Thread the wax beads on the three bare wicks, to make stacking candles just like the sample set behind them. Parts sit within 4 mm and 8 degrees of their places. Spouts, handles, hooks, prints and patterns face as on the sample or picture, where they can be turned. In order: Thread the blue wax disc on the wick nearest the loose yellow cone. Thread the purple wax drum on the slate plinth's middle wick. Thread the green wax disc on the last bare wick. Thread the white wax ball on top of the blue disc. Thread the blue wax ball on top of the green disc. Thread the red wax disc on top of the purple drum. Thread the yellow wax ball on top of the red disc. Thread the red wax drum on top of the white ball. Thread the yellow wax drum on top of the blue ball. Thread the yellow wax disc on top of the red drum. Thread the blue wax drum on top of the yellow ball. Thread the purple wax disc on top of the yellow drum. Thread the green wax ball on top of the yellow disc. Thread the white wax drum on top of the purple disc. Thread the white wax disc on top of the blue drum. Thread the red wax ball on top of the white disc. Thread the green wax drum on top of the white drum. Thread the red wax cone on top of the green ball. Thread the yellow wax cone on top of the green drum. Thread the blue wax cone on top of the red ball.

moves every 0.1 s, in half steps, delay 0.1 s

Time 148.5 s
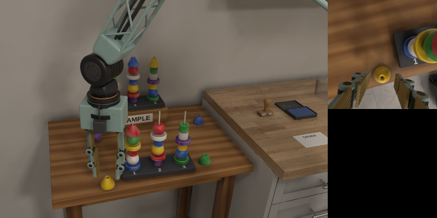C528 R465666451500600500600500490056e530488420

R498552499
R500524500500500500481
R501506498
R500504500
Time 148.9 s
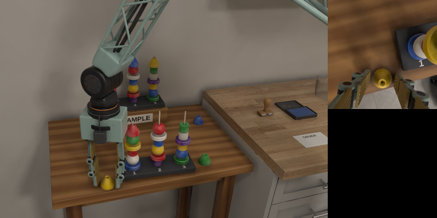C528 R465674451500600500600500490054e527493422

hold
R500500500
hold
R500500500500500500494
hold
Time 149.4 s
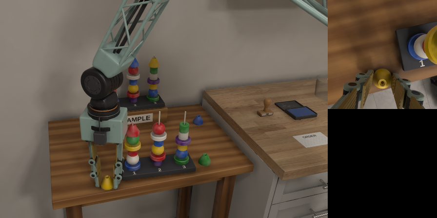C528 R465674451500600500600500490043e527493422

hold
R507472500
R514442501
R529414501500498500500
R544406504498494499500
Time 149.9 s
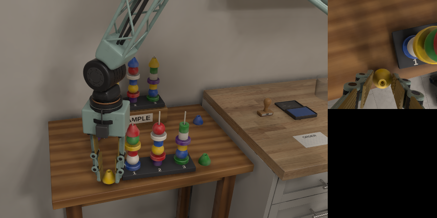C528 R468663451499600501600501491043e533484420

R556406508500490497500
R563406511498486496500
R568412512498484496500
R573416516498484496500
